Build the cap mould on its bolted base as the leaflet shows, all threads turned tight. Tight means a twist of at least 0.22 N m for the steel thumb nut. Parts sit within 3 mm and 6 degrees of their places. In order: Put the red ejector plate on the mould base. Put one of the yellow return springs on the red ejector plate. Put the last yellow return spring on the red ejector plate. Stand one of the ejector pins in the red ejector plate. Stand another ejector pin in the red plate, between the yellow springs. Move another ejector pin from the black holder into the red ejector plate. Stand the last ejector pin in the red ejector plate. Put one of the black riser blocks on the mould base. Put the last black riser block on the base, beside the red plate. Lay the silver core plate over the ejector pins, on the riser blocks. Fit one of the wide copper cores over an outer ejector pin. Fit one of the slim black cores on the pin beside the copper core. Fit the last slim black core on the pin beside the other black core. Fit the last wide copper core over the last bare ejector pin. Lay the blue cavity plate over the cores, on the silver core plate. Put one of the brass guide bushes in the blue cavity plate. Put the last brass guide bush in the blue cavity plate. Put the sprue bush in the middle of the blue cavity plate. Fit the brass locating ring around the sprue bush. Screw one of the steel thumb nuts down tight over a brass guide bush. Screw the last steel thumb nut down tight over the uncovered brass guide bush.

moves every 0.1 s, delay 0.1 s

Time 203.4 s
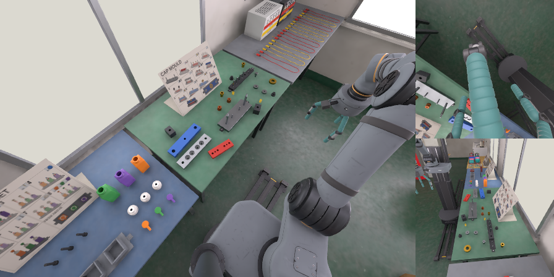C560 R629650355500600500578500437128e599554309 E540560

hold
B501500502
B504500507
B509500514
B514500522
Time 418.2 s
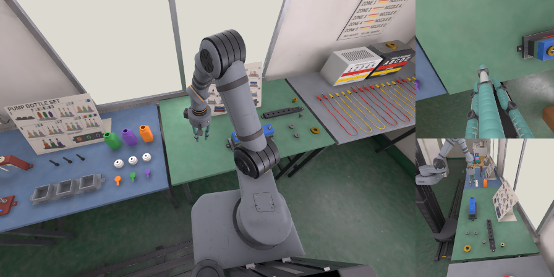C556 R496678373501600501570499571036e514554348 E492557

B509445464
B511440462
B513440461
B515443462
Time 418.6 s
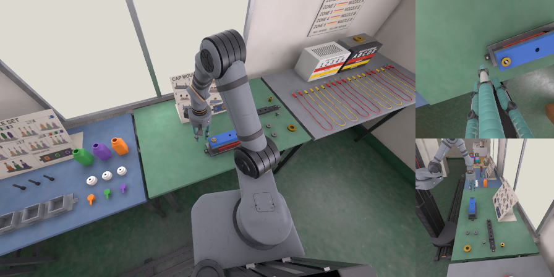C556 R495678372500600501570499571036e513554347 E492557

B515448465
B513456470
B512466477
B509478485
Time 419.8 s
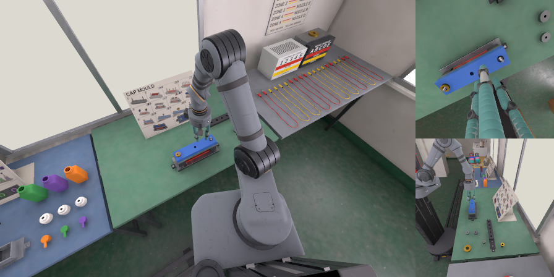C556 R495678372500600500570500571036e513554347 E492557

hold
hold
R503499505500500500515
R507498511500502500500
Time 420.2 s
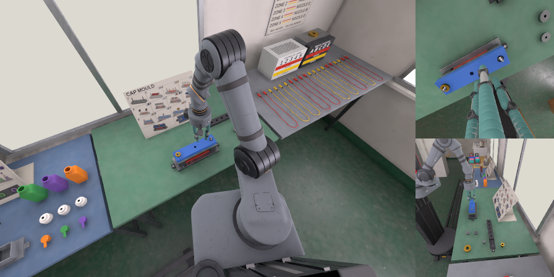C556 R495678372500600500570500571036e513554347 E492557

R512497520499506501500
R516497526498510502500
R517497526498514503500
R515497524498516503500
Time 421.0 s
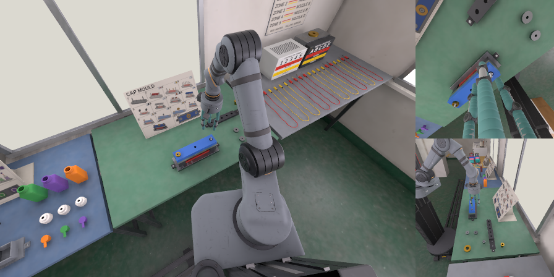C556 R506675390493600496590508544051e525558357 E492557

R512497521499517504500
R512497521500517504500
R512497521500517504500
R512497522500517504500
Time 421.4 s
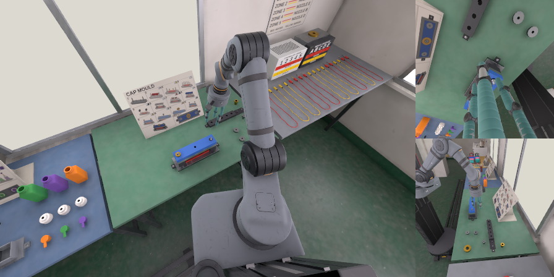C556 R511674400486599497597514519051e532560361 E492557

R513497522500517504500
R512497521501517504500
R512497521501517504500
R512497521501517504500
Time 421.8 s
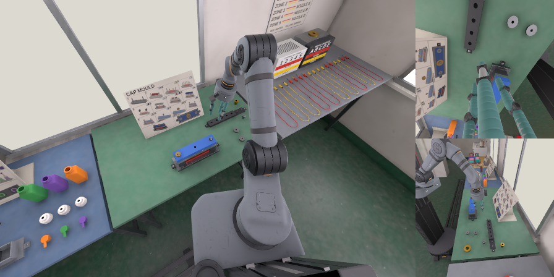C556 R516673409480598501598520493051e538562364 E492557

R513497522501517504500
R513497523502517504500
R513497522502517503500
R512496521502516503500
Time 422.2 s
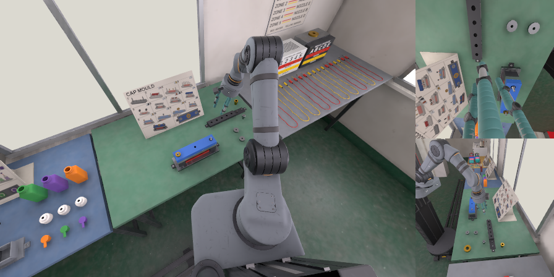C556 R522671419475596508591526468051e544565366 E492557

R511496522503516504500
R513497522503517504500
R514497522503517503500
R513497522503517503500
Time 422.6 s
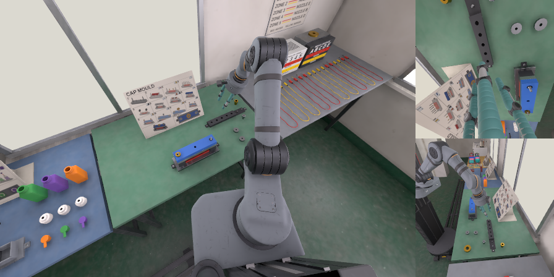C556 R527670429473595518578533447051e547566367 E492557

R512497522503517503500
R513497522503517502500
R513496522504517502500
R513496522504517502500
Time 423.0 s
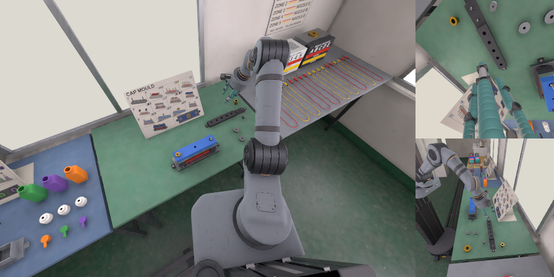C556 R533669438475593528561538430051e549568368 E492557

R513497522504517502500
R513497522504517501500
R514497522504517501500
R514496522505517501500
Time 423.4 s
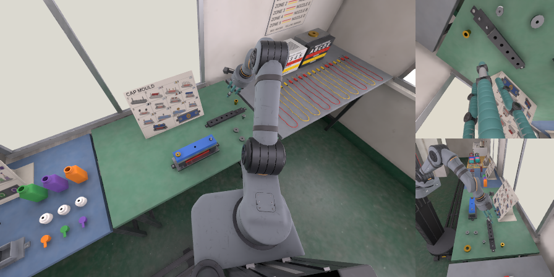C556 R538667448480590539539544419051e549569369 E492557

R514497522505517501500
R513497522505517500500
R514496523504517500500
R515496524504516500500
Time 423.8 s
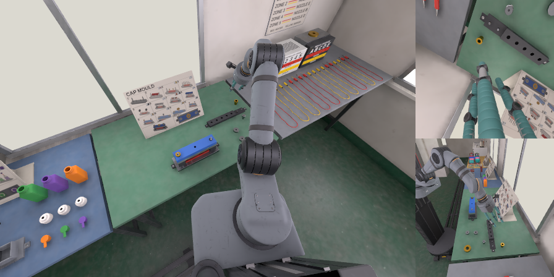C556 R544666458490587549517550415051e547572371 E492557

R518496527504515499500
R518496528503512499500
R514497523502507499500
R510498515502503499500
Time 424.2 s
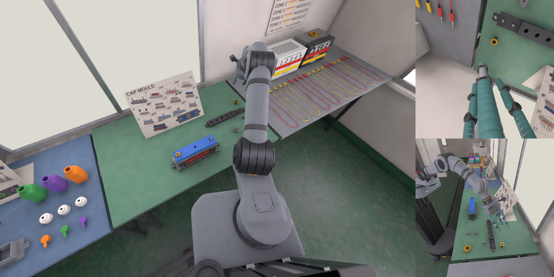C556 R551664470501584553498554416051e545581375 E492557

hold
hold
R499500500
R500500501500500500500
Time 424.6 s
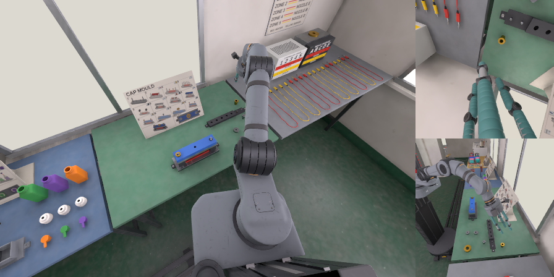C556 R554663473503584555496555416051e546585377 E492557

hold
hold
hold
R500504500e501503500
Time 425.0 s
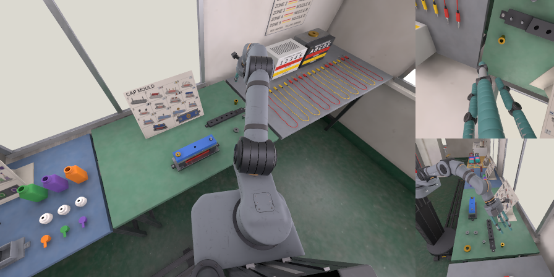C556 R554663473503584555496555416051e546585377 E492557

R500510500e501509500
R501516500e500516500
R500520500e500520500
R499525500e500523501
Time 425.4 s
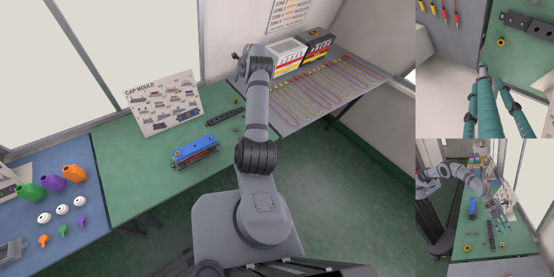C556 R554664473503584555496555416051e546585377 E492557

R500525500e500523501
R501523501e500522500
R500520500e500520500
R500521500e500520500
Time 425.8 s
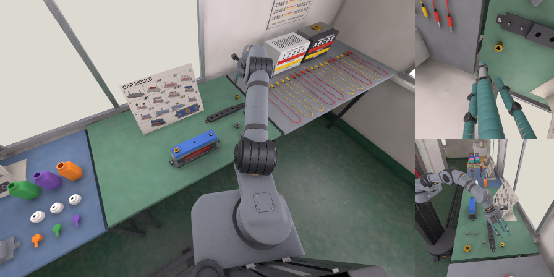C556 R554665473503584555496555416051e546586377 E492557

R500518500e500518500
R500517500e500518500
R500520500e500520500
R500519500e500519500
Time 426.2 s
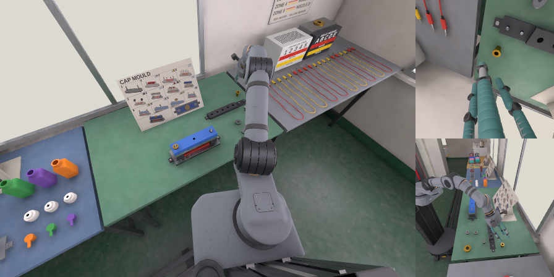C556 R554665473503584555496555416051e546586377 E492557

R500518500e500518500
R500519499e500519500
R500520500e500521500
R500517500e500520500
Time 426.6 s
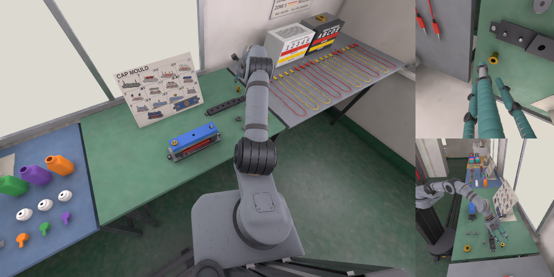C556 R554665473503584555496555416051e546586377 E492557

R500512500e500516499
R500505500
hold
R500501500
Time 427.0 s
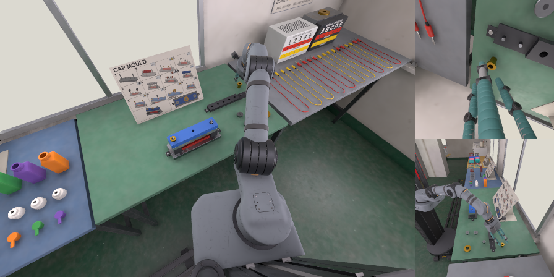C556 R554663473503584555496555416051e546584376 E492557

hold
hold
R500504500
R500508501
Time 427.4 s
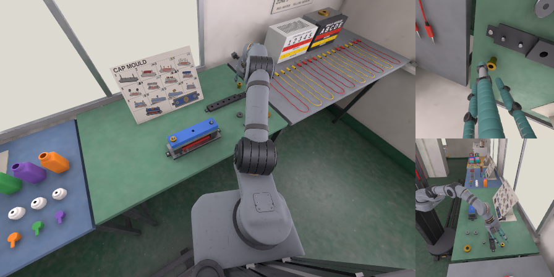C556 R554663473503584555496555416051e546585377 E492557

R499515502
R499519504
R499517504
R500512505
